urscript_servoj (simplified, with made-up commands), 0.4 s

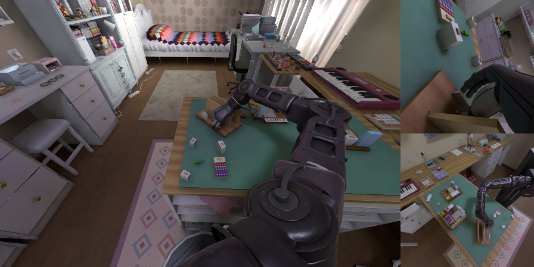R joints 59 84 -65 82 129 -72 -110, 430 -407 39, 34 2 -94, -3 100 1, 21, tips 12 22 104, 20 56 105, 5 57 105, -8 34 55, -18 33 50. Torso joints 534. Base. Head -38 46. Camera 114 -53 471, 55 -43 -72, -62 -79 0
servoj([1.0335, 1.4637, -1.1344, 1.4363, 2.2452, -1.2578, -1.9111])
rq_move(187)
set_thumb([0.012, 0.022, 0.104])
set_index([0.020, 0.056, 0.105])
set_middle([0.005, 0.057, 0.105])
set_ring([-0.008, 0.034, 0.055])
set_little([-0.018, 0.033, 0.050])
set_torso([0.534])
set_base([0.000, 0.000, 0.0000])
set_head([-0.6648, 0.8037])

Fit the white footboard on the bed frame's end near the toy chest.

servoj([1.0321, 1.4629, -1.1348, 1.4368, 2.2440, -1.2548, -1.9116])
rq_move(215)
set_thumb([0.012, 0.026, 0.104])
set_index([0.020, 0.051, 0.105])
set_middle([0.005, 0.052, 0.105])
set_ring([-0.008, 0.034, 0.056])
set_little([-0.018, 0.033, 0.051])
